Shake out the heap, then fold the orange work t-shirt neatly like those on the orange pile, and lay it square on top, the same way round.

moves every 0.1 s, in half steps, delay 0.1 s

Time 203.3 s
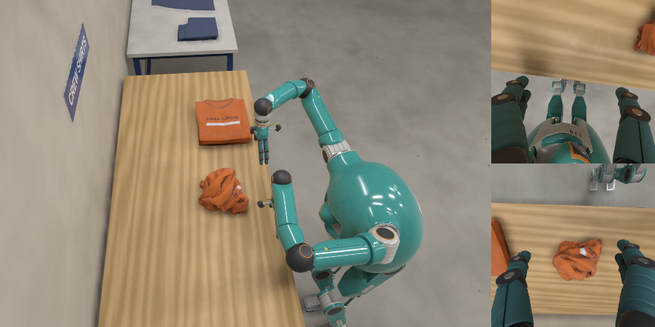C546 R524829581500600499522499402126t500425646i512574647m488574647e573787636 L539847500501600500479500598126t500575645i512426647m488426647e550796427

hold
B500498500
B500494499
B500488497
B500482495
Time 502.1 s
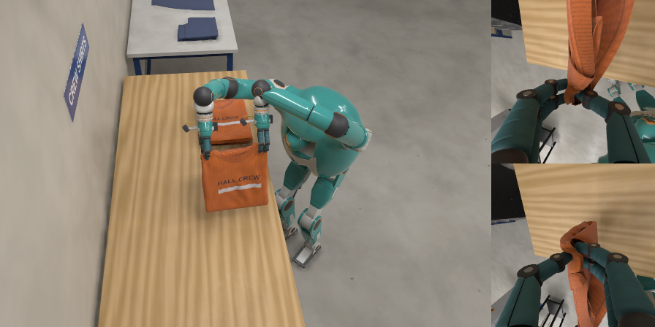C546 R472795535505594465485535592001t500492642i512510645m488510645e488776618 L523796547507593465485536592003t500510642i512488645m488490644e587758541

hold
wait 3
B499498500
B496495500
B493491500
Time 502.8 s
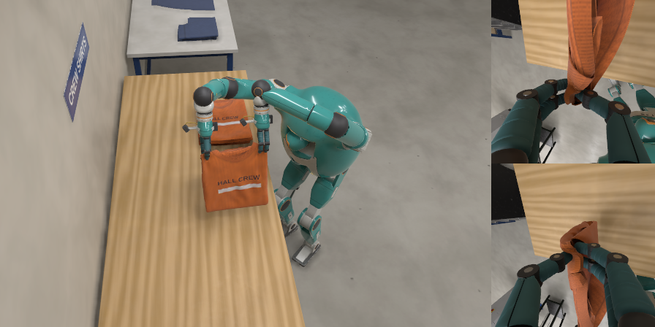C546 R472795535505594465485535592001t500492642i512510645m488510645e487776619 L523796548507593465485536592003t500510642i512488645m488490644e587758542

B490488500
B487485500
B485481500
B483478500
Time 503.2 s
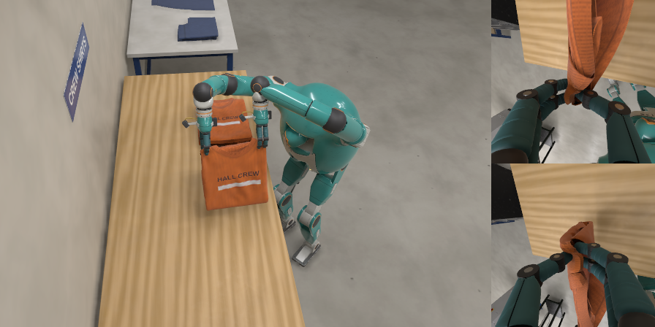C546 R471795542505594465485535592001t500492642i512510645m488510645e487776625 L522796555507593465485536592003t500510642i512488645m488490644e586758548

B480475500
B478472500
B476470500
B474468500
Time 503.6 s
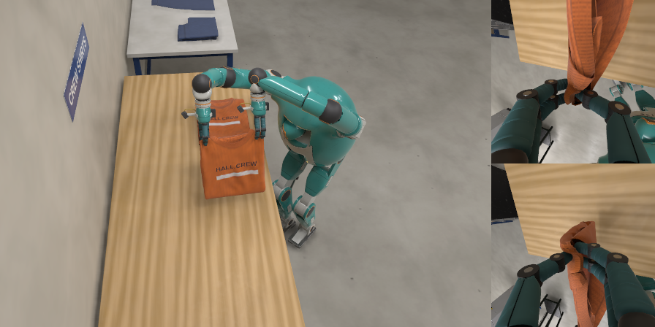C546 R469795557505594465485535592001t500492642i512510645m488510645e485776638 L520796569507593465485536592003t500510642i512488645m488490644e584758561

B472466500
B471464500
B470463500
B470462499
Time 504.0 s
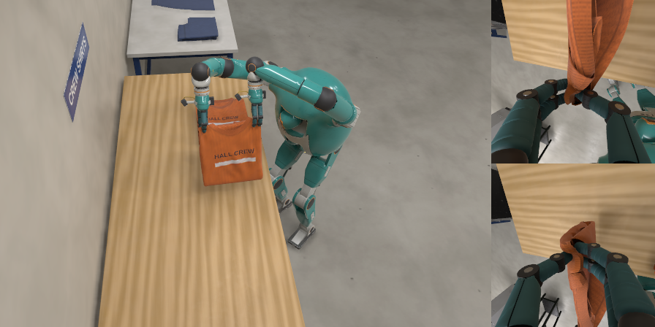C546 R466795576505594465485535592001t500492642i512510645m488510645e482776657 L518796588507593465485536592003t500510642i512488645m488490644e582758580

B469461499
B468461500
B468461500
B469461500
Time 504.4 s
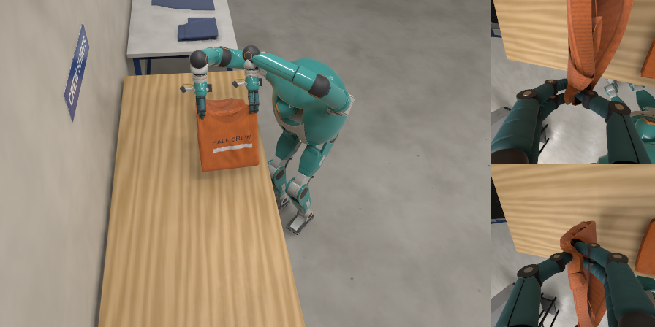C546 R463795597505594465485535592001t500492642i512510645m488510645e479776678 L514796610507593465485536592003t500510642i512488645m488490644e579758601

B470461500
B470463500
B471464500
B472466500
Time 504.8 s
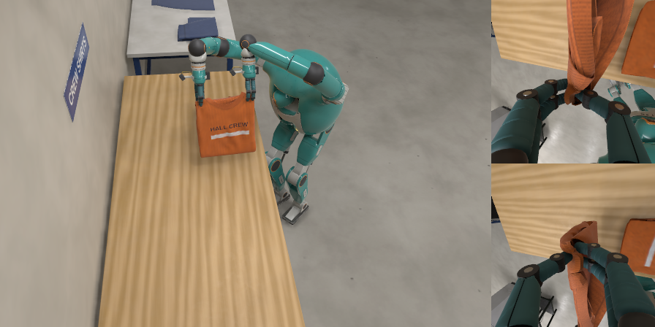C546 R460795618505594465485535592001t500492642i512510645m488510645e476776699 L511796631507593465485536592003t500510642i512488645m488490644e576758622

B474467500
B476469500
B478472500
B480475500
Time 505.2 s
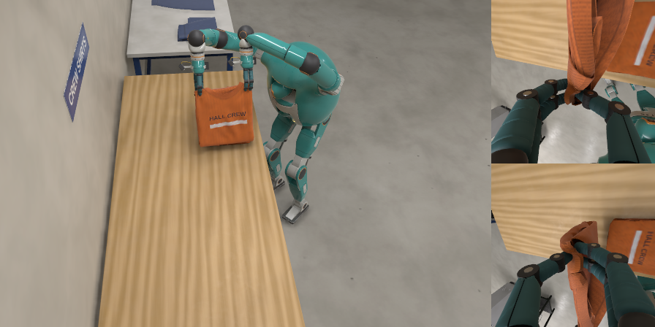C546 R457795638505593465485536592001t500492642i512510645m488510645e473776721 L508796650507593465485536592003t500510642i512488645m488490644e573758644

B482478500
B484481500
B487484500
B490487500
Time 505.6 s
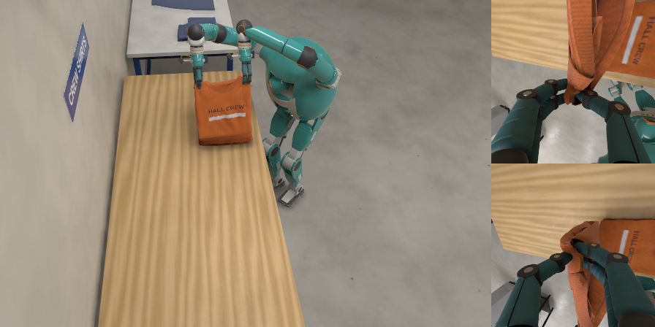C546 R456795649505593465485536592001t500492642i512510645m488510645e472776732 L507796661506593465485536592003t500510642i512488645m488490644e571758655

B492490500
B495494500
hold
hold
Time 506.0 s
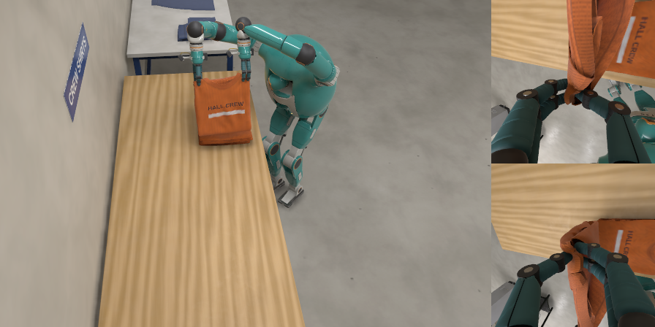C546 R456795653505593465485536592001t500492642i512510645m488510645e471776736 L507796665506593465485536592003t500510642i512488645m488490644e571758659

hold
hold
hold
hold
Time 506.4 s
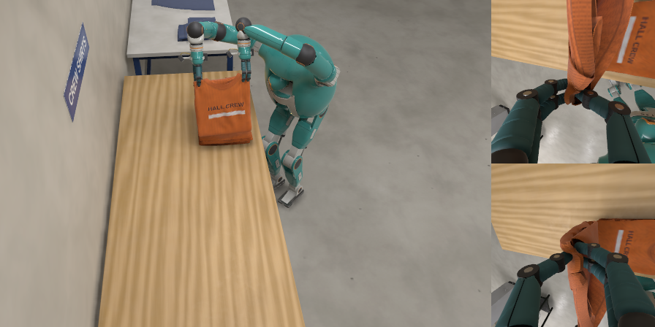C546 R456795652505594465485535592001t500492642i512510645m488510645e471776736 L507796664507593465485536592003t500510642i512488645m488490644e571758658

hold
hold
L500500500
hold
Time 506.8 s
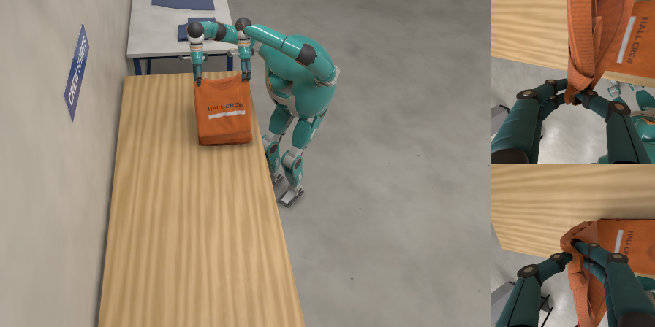C546 R456795652505594465485535592001t500492642i512510645m488510645e471776736 L507796664506593465485536592003t500510642i512488645m488490644e571758658

hold
hold
hold
R500500500
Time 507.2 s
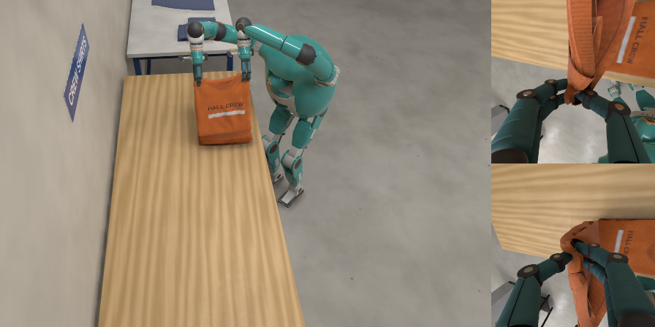C546 R456795652505594465485535592001t500492642i512510645m488510645e471776736 L507796664506593465485536592003t500510642i512488645m488490644e571758658

hold
hold
hold
R503506502500502500500 L506506499500502500500
R507512508 L510512497
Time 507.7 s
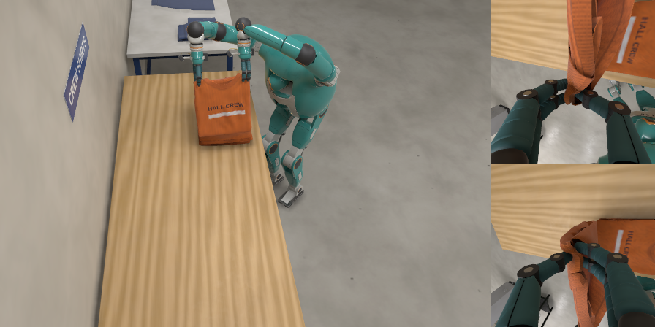C546 R456795652505594465485535592001t500492642i512510645m488510645e471776736 L507796664506593465485536592003t500510642i512488645m488490644e571758658

R508514509500502500500 L511516496500504500500
R508514509498504499500 L510516497
R508514509 L511514499502504501500
R508516509498502499500 L511514499
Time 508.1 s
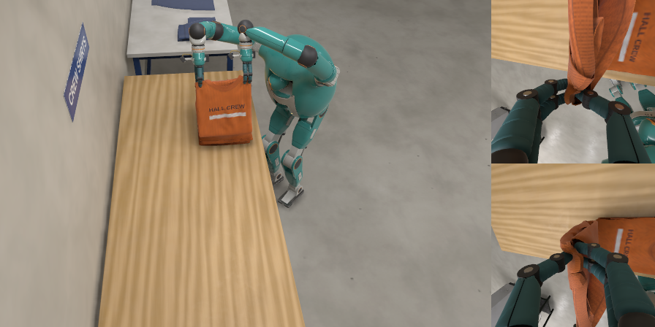C546 R457798654505593465487536593001t500492642i512510645m488510645e467778740 L509799664506593465487536592003t500510642i512488645m488490644e573759656

R507518508500502500500 L507518498500502500500
R503522505 L503522500
R500524503 L503524500
R500526503 L503526500500502500500
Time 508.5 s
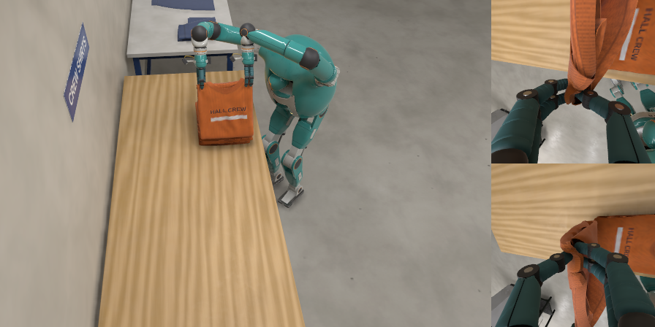C546 R459803656504593464488536593001t500492642i512510645m488510645e463780744 L510803664505593465488536593003t500510642i512488645m488490644e575761653

R502524504500502500500 L503526500
R502524504 L503522502
R500522510 L501520508
R497518513498500499500 L497518513
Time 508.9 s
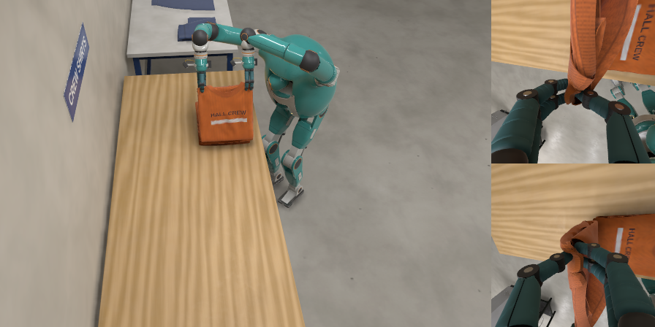C546 R459807656504593464489536593001t500492642i512510645m488510645e461782746 L511808664504593465489536593003t500510642i512488645m488490644e575762651

R496516515 L496518515497500500500
R498516516498500499500 L498516516
R498516516 L498516516
R498516516 L498516516
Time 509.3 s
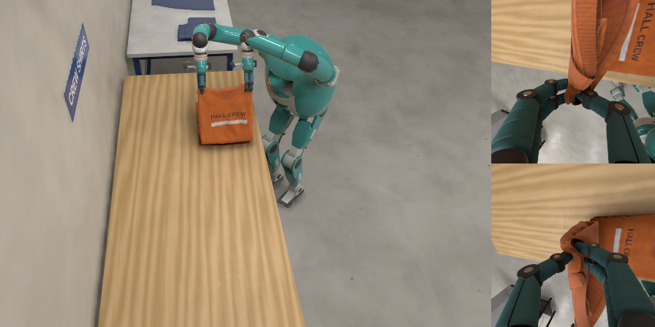C546 R458811659504593464489537592001t500492642i512510645m488510645e457784750 L511812667504593463489537592003t500510642i512488645m488490644e573763651

R496518518498500499500 L498518516498500499500
R496518518 L496518518
R498518519 L496518518
R498518519 L498518519e494498508
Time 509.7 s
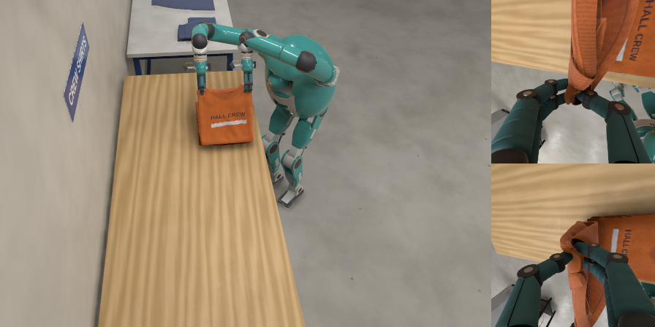C546 R458816663505593463490538592001t500492642i512510645m488510645e454787756 L510816671505593463489538592003t500510642i512488645m488490644e570764653

R498518519499500502500 L498518519500502500500
R498518519 L498518519
R495518519 L498518519
R496520518 L498518519
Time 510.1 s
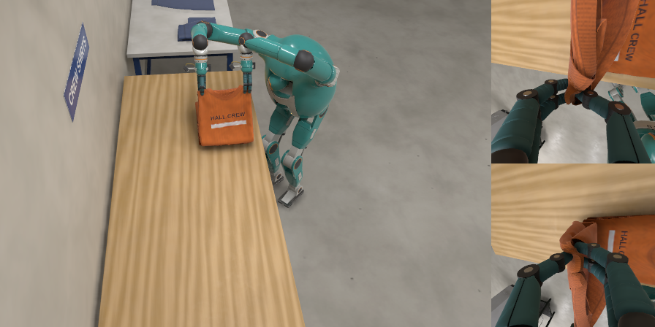C546 R457819667504592462489538592001t500492642i512510645m488510645e452788760 L510820674504593462490538592003t500510642i512488645m488490644e569764654

R498518519498500499500 L498518519499500502500
R498518519 L498518519
R497518520 L498518519498500499500
R498518519 L496518518
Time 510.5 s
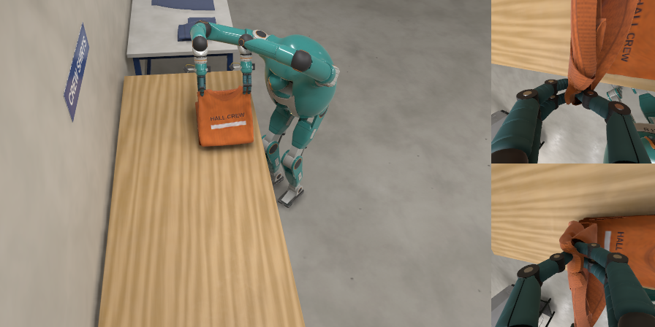C546 R457823671504592461490539592001t500492642i512510645m488510645e450791765 L509824678504592462490539592003t500510642i512488645m488490644e567764655

R496514515 L496516515
R498512512 L497512513
R498512512 L498510512
R497510510 L500510510
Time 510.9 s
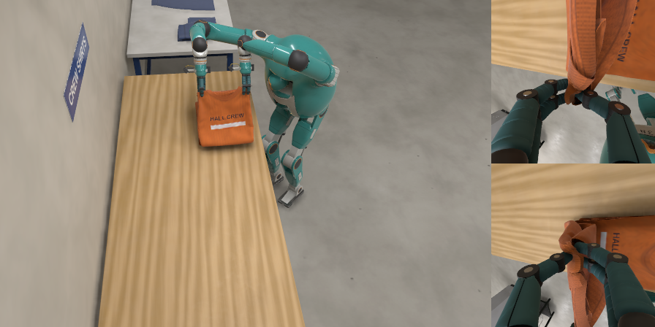C546 R456826674504592461490539592001t500492642i512510645m488510645e449792769 L508827681505592461490539592003t500510642i512488645m488490644e564765657

R498506506 L498508506
hold
L500500500
hold
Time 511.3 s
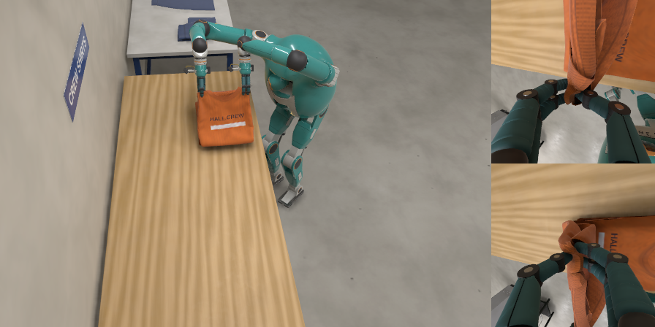C546 R456828676504592461490539592001t500492642i512510645m488510645e448793771 L508829683505592461490539592003t500510642i512488645m488490644e563766658

hold
hold
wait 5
R498502509 L499502507
R498504516497500500500 L498504516497500500500
